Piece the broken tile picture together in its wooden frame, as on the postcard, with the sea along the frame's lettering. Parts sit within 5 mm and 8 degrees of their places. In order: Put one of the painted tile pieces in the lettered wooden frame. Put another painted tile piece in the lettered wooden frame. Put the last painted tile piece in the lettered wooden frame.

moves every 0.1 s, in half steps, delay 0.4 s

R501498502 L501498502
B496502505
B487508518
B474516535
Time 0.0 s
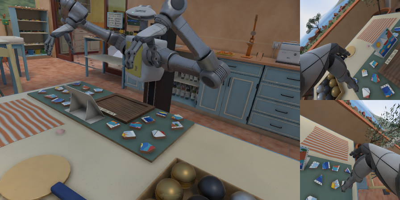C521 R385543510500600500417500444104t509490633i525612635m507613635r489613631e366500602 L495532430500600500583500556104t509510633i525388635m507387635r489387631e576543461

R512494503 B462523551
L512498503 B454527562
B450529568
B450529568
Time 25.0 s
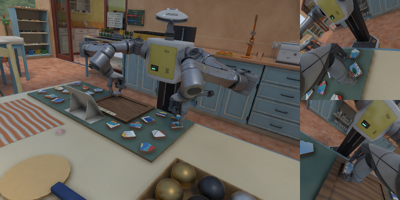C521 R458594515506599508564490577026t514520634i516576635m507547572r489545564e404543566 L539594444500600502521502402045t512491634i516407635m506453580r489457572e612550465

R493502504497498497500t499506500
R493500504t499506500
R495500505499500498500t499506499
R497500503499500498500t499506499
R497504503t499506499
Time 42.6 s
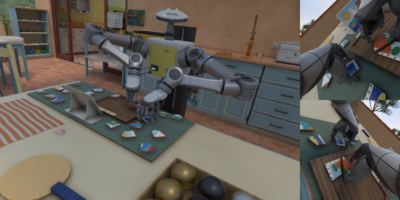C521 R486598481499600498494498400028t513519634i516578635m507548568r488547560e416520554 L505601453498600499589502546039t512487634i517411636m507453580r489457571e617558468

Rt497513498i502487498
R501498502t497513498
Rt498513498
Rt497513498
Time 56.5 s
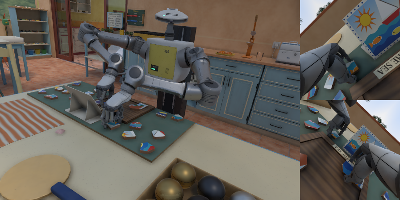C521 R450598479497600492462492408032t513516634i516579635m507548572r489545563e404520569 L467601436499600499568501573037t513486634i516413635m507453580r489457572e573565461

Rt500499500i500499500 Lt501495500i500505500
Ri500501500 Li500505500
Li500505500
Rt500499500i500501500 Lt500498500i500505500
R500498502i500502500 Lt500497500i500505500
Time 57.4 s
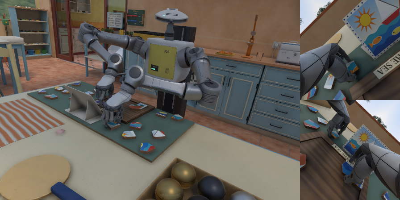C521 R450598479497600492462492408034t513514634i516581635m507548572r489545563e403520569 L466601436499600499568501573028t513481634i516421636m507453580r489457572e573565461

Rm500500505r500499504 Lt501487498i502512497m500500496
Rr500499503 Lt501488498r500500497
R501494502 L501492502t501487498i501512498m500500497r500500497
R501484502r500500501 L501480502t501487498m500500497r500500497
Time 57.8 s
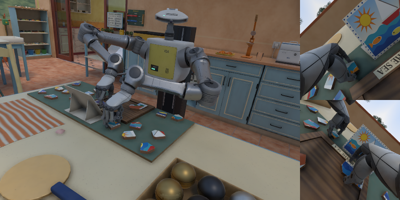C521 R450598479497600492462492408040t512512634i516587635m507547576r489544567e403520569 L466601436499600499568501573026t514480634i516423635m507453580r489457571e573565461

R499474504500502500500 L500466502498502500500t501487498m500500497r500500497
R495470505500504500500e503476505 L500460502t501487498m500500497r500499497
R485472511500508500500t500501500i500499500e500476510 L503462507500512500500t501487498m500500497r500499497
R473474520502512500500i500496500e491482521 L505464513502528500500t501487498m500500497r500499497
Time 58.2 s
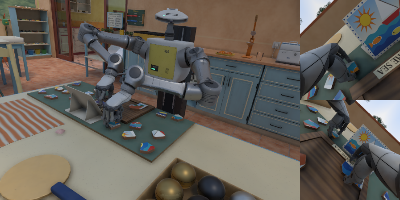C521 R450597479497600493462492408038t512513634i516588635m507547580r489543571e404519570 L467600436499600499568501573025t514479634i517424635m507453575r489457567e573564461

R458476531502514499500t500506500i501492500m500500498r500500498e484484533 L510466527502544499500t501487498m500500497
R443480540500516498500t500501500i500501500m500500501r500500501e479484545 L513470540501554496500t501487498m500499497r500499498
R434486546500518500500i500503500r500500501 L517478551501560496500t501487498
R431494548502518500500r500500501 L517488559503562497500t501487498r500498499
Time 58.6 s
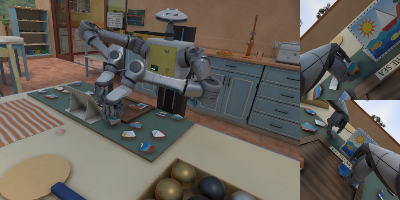C521 R447592481496600493458492410038t513514634i516587635m507547580r489543571e403514572 L467593436499600499573502568025t514479634i516424636m507453571r489456563e574560460

R430498547502516500500 L517494561503562497500t501487498
R430500547502516500500e479498555 L515498561503560497500t501487498
R430498547502518499500e482496553 L513498560503560497500t501487498
R431498548502518499500e484496552 L511498560501562496500t501487498
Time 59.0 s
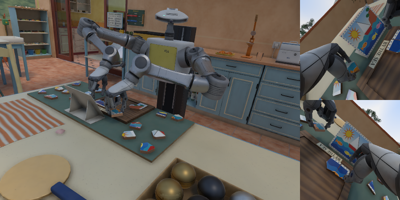C521 R435589489496600494448493415035t513515634i516586635m507547580r489543572e398512583 L470588445501600499593499536025t514479634i516423636m507452568r489454560e580555459

R431498548502516500500e486498552 L505496559501562496500t501487498
R431500548500516500500e488502553 L501498560501562496500t501488498
R430500547500518500500e488502553 L495498556501562496500t501488498
R430498547502518500500e491500549 L491498555499560496500t500487498
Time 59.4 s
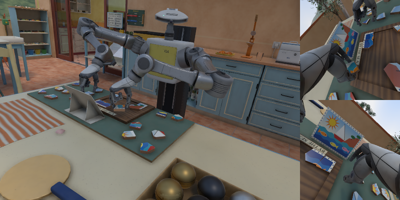C521 R421589498497600495438494422036t513515634i516586635m507547581r489543572e393511596 L472588457503600499600497493025t514479634i516423636m507452568r489453560e582553458

R431498548502518499500e493500548 L487498555499560496500t500487498
R432498546502516499500e493502548 L484498554499562496500t500488498
R432498546500516500500e496502546 L480496553499562498500t500488498
R431498548500518500500e496504542 L476498552499562498500t500488498
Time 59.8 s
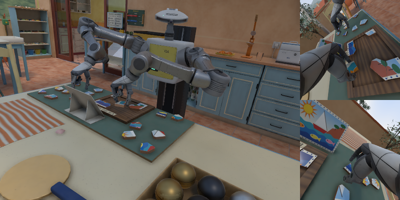C521 R404589509496600496428495431036t513515634i516586635m507547581r489543572e391511607 L472587470504600495584494447025t514479634i516423636m507452568r489453560e575552458

R431498548502518500500e499500541 L470500549497560497500t500487498
R432498546502516500500 L466498548497560497500t500487498
R432502546500516500500 L465498545497560497500t500488498
R434504546500518500500 L461496544496560499500t500488498
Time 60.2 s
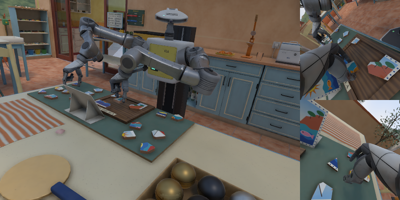C521 R391589517497600497421496439036t513515634i516586635m507547581r489543572e390511618 L468587479504600492558492419025t514479634i516423636m507452568r489453560e562551459

R441508542500518500500 L459500544496560499500t500488498
R451510536500516500500 L458502542496560499500t500488498
R463514526502516500500e500502502 L461506536496560501500t500488498e414482542
R476514517502516500500 L466508531496560501500t500488498e430464537
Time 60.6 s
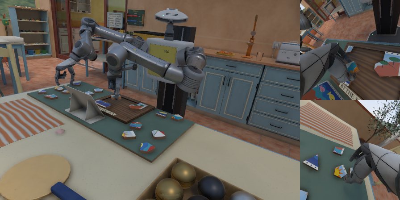C521 R375590528498600498413497451036t513515634i516586635m507547581r489543572e390512627 L459588489500599488513489401025t514479634i516423636m507452568r489453560e544550464

R488514507500512500500 L476510523496556501500t500488498e443456532
R497514505500506500500 L484512517497552503500t500488498e452454528
R501510502 L491512510498540501500t500488498e469464519
R504506501 L499512504498524501500t500488498e481476510
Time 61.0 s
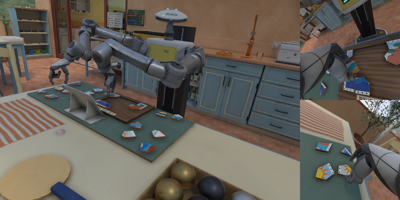C521 R367592533498600499408498460036t513515634i516586635m507547581r489543572e390513630 L451589496496599487475487404025t514479634i516423636m507452568r489453560e527546471

R504504499500502500500 L504510501498512501500t500488498e491490504
L504506499t500488498e496500501
R502498500 L502502500t500488498e495504503
Lt500488498e495504503
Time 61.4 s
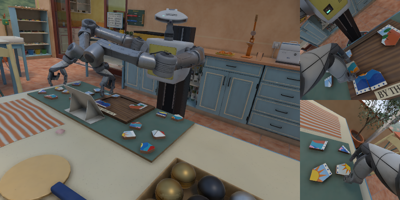C521 R365595534498600499407498464036t513515634i516586635m507547581r489543572e389514629 L447592499491599488445485418025t514479634i516423636m507452568r489453560e520538475

Lt500488498
Lt500488498
Lt500488498i502513497
Lt500488498
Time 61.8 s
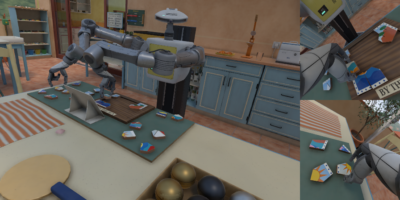C521 R365596534498600499407498465036t513515634i516586635m507547581r489543572e389514629 L448593499490599487442484420025t514479634i516423636m507452568r489453560e520538475

Lt500488498
R504496499 L504498499t500487498
Lt500487498
L504498499t500487498
L504498501t500487498
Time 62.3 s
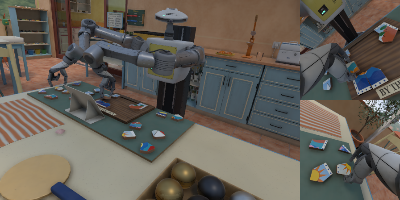C521 R365596534498600499407498465036t513515634i516586635m507547581r489543572e389514629 L447593499490599487442484420025t514479634i517424636m507452568r489453560e520538475

Lt500487498i501512497
R504498499 Lt501487498
R504502499 L504500499t501487498
R504506499500498502500 L505502495501498502500t501487498
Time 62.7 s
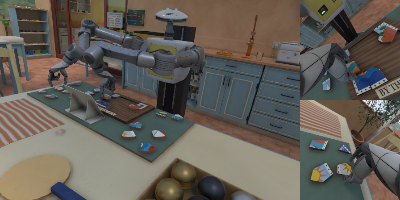C521 R365596534498600499407498464036t513515634i516586635m507547581r489543572e389514629 L448593499490599487442484420025t514479634i517424635m507452568r489453560e520538475

R504510499 L505502495t501487498
R505512497 L505500497t501487498
R502512499502500500500 L504504501t501487498
R502512500 L504508501t501487498
R502508500500500500500 L502512500t501487498
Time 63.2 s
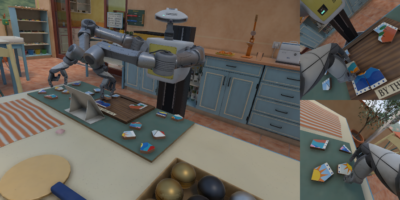C521 R366597534498600499407497464036t513515634i516586635m507547581r489543572e389515628 L448594498489599488443484419025t514479634i517424635m507452568r489453560e521539475

R502504500 L502512500t501487498
L502510500t501487498
L500504500500498500500t501487498
L498500500t501487498
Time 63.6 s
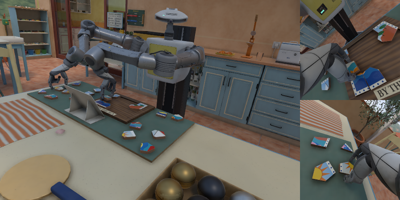C521 R366600533498600500407498464036t513515634i516586635m507547581r489543572e388516627 L448596498489599488443484419025t514479634i517424635m507452568r489453560e521540474

Lt501487498
L500500500t501487498
L502500500t501487498
Lt501487498
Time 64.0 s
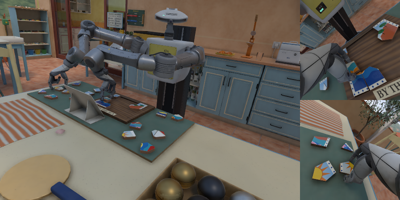C521 R366601533498600499407498464036t513515634i516586635m507547581r489543572e388516627 L448597498489599488444484419025t514479634i517424635m507452568r489453560e521541475

Lt501487498
Rt500502500i500498500 Lt501490498i501509498
Rt501505500i500495500 Lt500497500i500503500
Lt500501500i500499500
Ri500495500
Rt500502500i500495500 Lt500501500
Rt501502500 Lt500501500i500499500
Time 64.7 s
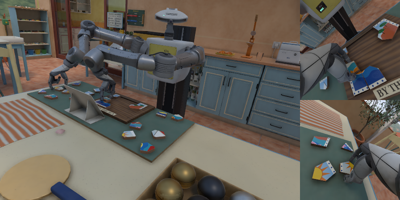C521 R366601533498600499407498464033t513517634i516584635m507547581r489543572e388516627 L448597498489599487444483419026t514479634i517423635m507452568r489453560e521541475

Rt501503500i500499500 Lt499503500i500497500
Rt500501500i500498500 Lt499506500i500493500m500501504r500501503
Rt500505499i500494499m500500498r500500498 Li500495500m500501506r500503506
Rt500508499i501490498m500500496r500500497 Lt500502500i500496500m500500506r500503507
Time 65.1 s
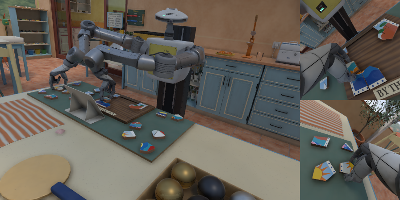C521 R366601533498600499407498464027t514520634i516579635m507547581r489543572e388516627 L448597498489599488444484419028t513481634i517421635m507452568r489453560e521541475

R504496501t500508499r500500497 Lt500498500i499497500m500500507r500502507
R504484501t500509499i501491499m500500497r500500497 L504490501i499497500m500500506
R502472500t501510499m500500497r500500497 L504480501i499497500r500500503
R502462500500498500500t501510499m500500497r500500497 L506474499500498502500t500499500i500499500m500500502
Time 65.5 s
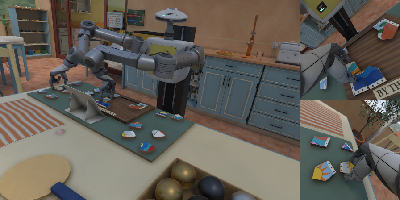C521 R366601533498600499407498464026t514521634i516578635m507547578r489543570e388516627 L448597498489599488444484419035t513486634i517417635m507453573r489456566e521541475

R506460499500494500500t500509499i501491498m500500497r500500497 L509474498502496500500i500501500
R513460497500480500500t500509499m500500497r500501497 L520476494502494499500
R522464495500464500500t500509498m500500497r500501497 L529478488502494499500
R535468490500452500500t500509498m500500497 L542482485502492499500e534490477
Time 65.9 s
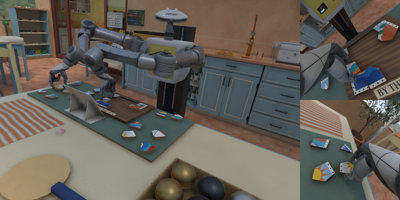C521 R366597534498600499407498463025t514521634i516578636m507547574r489543566e389514628 L448594498489599488444483419034t513484634i516414635m507453579r489457571e521539475

R548474487500444500500t500509498m500500497r500501498 L552486481502492499500e541490473
R559482483500440500500t500509499m500501498 L556490480503492497500
R564490480498440500500t500509499m500501498r500501499 L556496480505492497500
R567494478498440500500t500510499r500502499e503492503 L556498480505490497500
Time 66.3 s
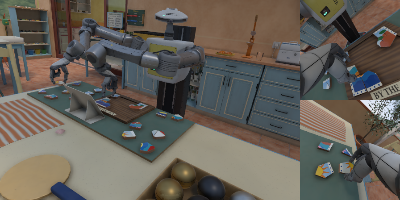C521 R370590532498600499418498443025t514521634i516577635m507547570r489544562e390512633 L453590496490599489448485416033t513483634i516415635m507453580r489457571e527537471

R567498478498440500500t500510499e503488495 L556498480503492497500
R569496479500440498500t500510499 L556498480503492497500
R566498480500440498500t500510499 L556498480502492499500
R566498480499442498500t500510498e497494485 L556500478502492499500e553498484
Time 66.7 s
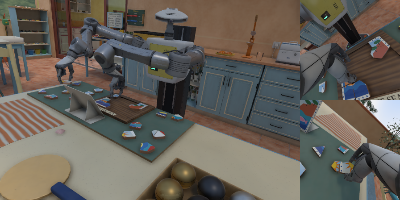C521 R382587528498600498449498414026t514521634i516577635m507548568r489546561e391510637 L464589492492599490453488412033t513483634i516415635m507453580r489457571e538537465

R564498480498444500500t500510498e503478468 L556500478505492497500
R560498481500446500500t500509498e506470458 L556498480505492497500
R558498481500448500500t500509499 L556498480502490499500
R555498482500452498500t500509499 L556498480502490499500
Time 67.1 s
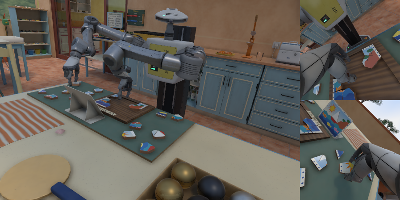C521 R396587524499600498489497401026t514521634i516577635m507548568r489547560e391508634 L476589487494599491458490410033t513483634i516415635m507453580r489457571e550537461

R553498484500454498500t500509499 L556500480505492497500
R555498484502452500500t500510499 L556500480505492497500
R555498484502450500500t500510499 L556500480503492497500
R559498483502448500500t500509498e493516470 L556498480502492499500e552494498
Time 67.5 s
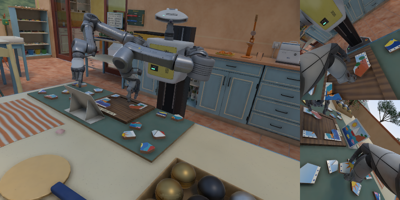C521 R408587520500600497529497404026t514521634i516577635m507548568r489547560e392503627 L488589483496600494465493407033t513483634i516415635m507453580r489457571e562537458

R562498481500444498500t500509498e493530443 L556498480502492499500e554492498
R564498480500442498500t500509498 L556498480504492499500e551496500
R567498478500440498500t500509499 L556498480505492497500
R567498478502440500500t500509499 L556500480503492497500
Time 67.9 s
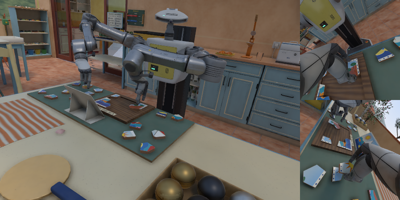C521 R418587517501600497557498418026t514521634i516577635m507548568r489547560e392505618 L498589479497600496469495405033t513483634i516415635m507453580r489457571e574537457

R566500480502440500500t500509499 L556500480502492499500
R566498480500440500500t500510499 L554502482504492499500
R566500480500440500500t500510499e520526412 L551504483504492499500
R564502480500440500500t500510499 L545508484502492499500e536500506
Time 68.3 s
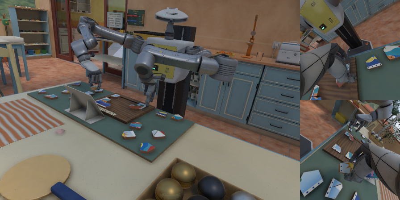C521 R432587512502600498586497449026t514521634i516577635m507548568r489547560e391511605 L510589475499600498475498403033t513483634i516415635m507453580r489457571e586535458

R562506479502440500500t500509498 L540512487502492499500e533496508
R555510484500440500500t500509498 L527516492502492499500e521500505
R544514488500442500500t500509498 L515516495502492499500e512508503
R528514492500446500500t500509499 L506514499
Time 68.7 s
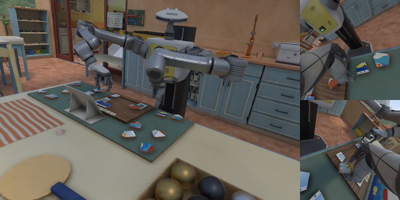C521 R447588507502600499600498496026t514521634i516577635m507548568r489547560e395516588 L521591471499600500482500402033t513483634i516415635m507453580r489457571e597535460

R519518496502452500500t500509499 L503514503500498498500
R509516498500468500500t500510499 L500508502
R504516501500484502500t500510499 L500506502
R501510504500494502500t500510499e507500487 L499502504500500500500
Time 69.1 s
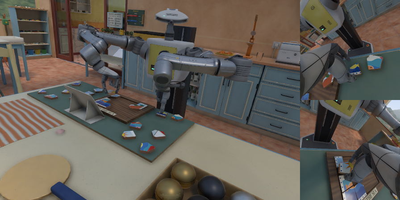C521 R454590505503600500595497532026t514521634i516577635m507548568r489547560e401523573 L524594469500600502486502401033t513483634i516415635m507453580r489457571e601536461

R499506504t500509498e504500493
Rt500509498
Rt500509498
Rt500510499
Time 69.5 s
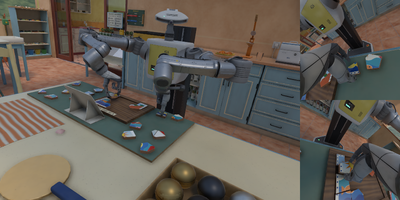C521 R456594504502600501589498546026t514521634i516577635m507548568r489547560e404525567 L524596469500600502486502401033t513483634i516415635m507453580r489457571e600536460

Rt500510499
Rt500510499
Rt500509499
R499498504t500509498 L498498501
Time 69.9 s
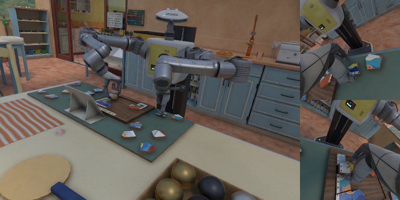C521 R456594504502600501589498546026t514521634i516577635m507548568r489547560e404525567 L524596469500600502486502401033t513483634i516415635m507453580r489457571e600536460

Rt500510498 L497498503
R499500504t500510498
R499500504t500509499
Rt500509499
Rt500509499
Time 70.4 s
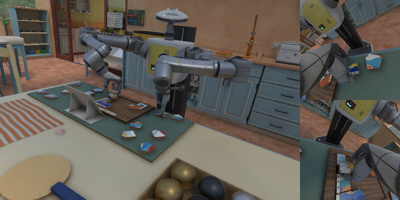C521 R456594505502600501589498546026t514521634i516577635m507548568r489547560e404525568 L524596470500600502486502401033t513483634i516415635m507453580r489457571e600536460

R501498502499500504500t500510499 L500500502
R503498503496498509500t500510498 L499504504
R505496503495498511500t500510498 L499508504
R505496503495498511500t500509498 L499512504
R503498503496498509500t500509499 L497512503
